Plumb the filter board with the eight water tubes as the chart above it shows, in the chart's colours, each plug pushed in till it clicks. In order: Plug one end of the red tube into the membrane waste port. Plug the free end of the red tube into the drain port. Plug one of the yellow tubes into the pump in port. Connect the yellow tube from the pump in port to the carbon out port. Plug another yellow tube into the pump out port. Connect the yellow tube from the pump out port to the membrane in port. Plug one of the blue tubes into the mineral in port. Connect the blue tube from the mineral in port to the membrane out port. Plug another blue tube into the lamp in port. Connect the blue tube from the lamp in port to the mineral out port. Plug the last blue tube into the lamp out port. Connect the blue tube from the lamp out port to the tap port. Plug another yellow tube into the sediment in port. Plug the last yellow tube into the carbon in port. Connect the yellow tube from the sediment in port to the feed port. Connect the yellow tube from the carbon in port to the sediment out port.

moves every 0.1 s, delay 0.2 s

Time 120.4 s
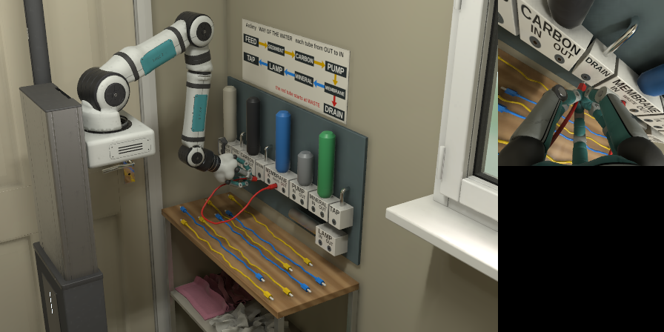C522 R504735808574551545536527411003t500494643i505502642m499509644r490508647l491491646e463602784

R500500499t500517487i477504481m488474476r523474472l529517474
R501499500t500517488i478504482m489474478r522475474l528517475
R503498500t500518486i476504480m488473475r524473471l530517473
R503499500t500521484i473505476m486470471r526471467l533519469
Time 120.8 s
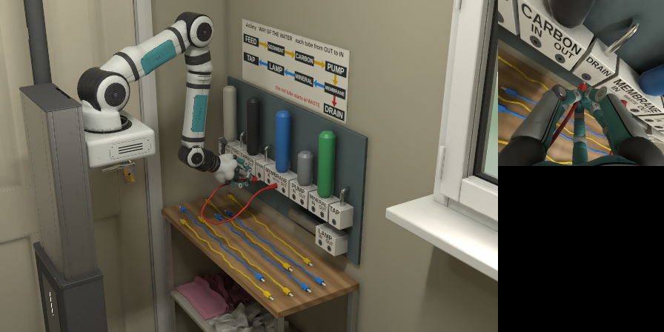C522 R504735808574551545536527411003t500494643i505502642m499509644r489509647l491491646e463602784

Rt500524480i470506471m484468466r527468461l536520463
R502500500t500525479i469507469m483467464r528467459l537520461
R501500500
R501501500
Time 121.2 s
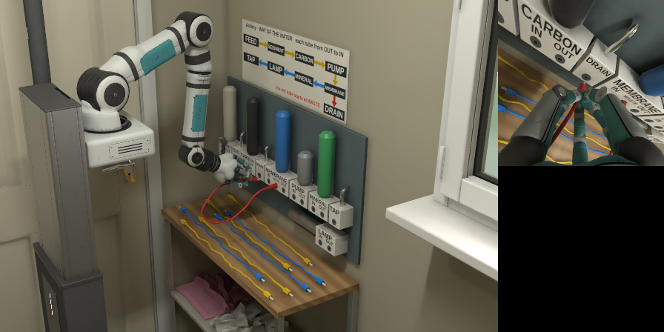C522 R504735808573551545536527411003t500494643i505502642m499509644r489508647l491491646e463602784

R500500499
R499500499
R499500500
Rt500520485i474505477m486471472r525472468l532518470
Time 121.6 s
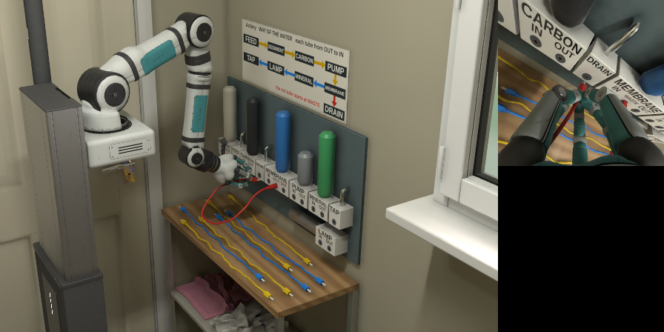C522 R504736808574551545536527411003t500494643i505502641m499509644r489508647l491491646e463602784

R498499500t500518486i476504480m488473475r524474471l530517473
R499499500t500517487i477504481m488473477r523474473l529517474
R501499500t500517488i478503482m489474478r523475474l528517475
R503499500
